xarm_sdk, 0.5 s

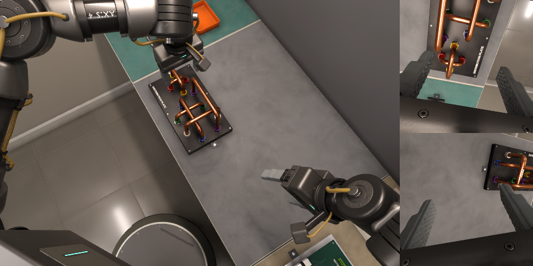R 422 -221 1155, 8 44 -89, 15 88 45, 79. L 604 118 1106, 0 0 -100, -83 55 1, 79. Base. Camera 271 -113 1745, 30 16 -94, 44 -90 -2
right.set_servo_cartesian([422.0, -221.4, 1155.0, 153.2, 0.1, 170.3])
right.set_gripper_position(614)
left.set_servo_cartesian([604.5, 117.6, 1106.3, 179.6, 0.1, -123.6])
left.set_gripper_position(614)
base.move(0.0, 0.0, 0.0)

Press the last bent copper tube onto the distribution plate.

finish()
